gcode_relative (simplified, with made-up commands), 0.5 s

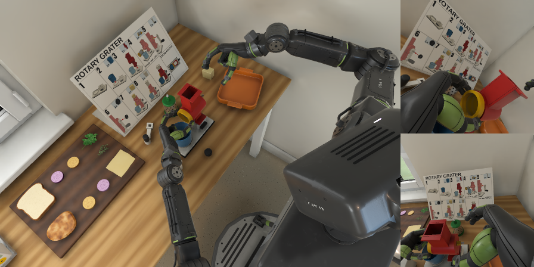R 492 -307 258, 17 68 -72, 97 -25 -1, 75, tips 15 2 124, 24 92 125, 6 91 126, -10 41 66, -21 39 60. L 529 -158 141, 0 -99 -17, -100 0 0, 56, tips 16 -10 125, 23 -80 126, 6 -81 125, -10 -43 56, -22 -41 51. Base. Camera 132 189 1003, 32 -34 -88, -80 -59 -6

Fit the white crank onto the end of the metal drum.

T1 G91 G1 X0.0 Y0.0 Z0.0 A0.0 B0.0 C0.0 S74.1
T2 G91 G1 X0.0 Y0.0 Z0.0 A0.0 B0.0 C0.0 S82.0
T2 M100 (thumb) -1.3 11.5 0.0
T2 M100 (index) 0.1 -12.2 0.2
T2 M100 (middle) 0.0 -12.8 0.2
T2 M100 (ring) 0.2 4.0 7.6
T2 M100 (little) 0.1 1.1 6.2
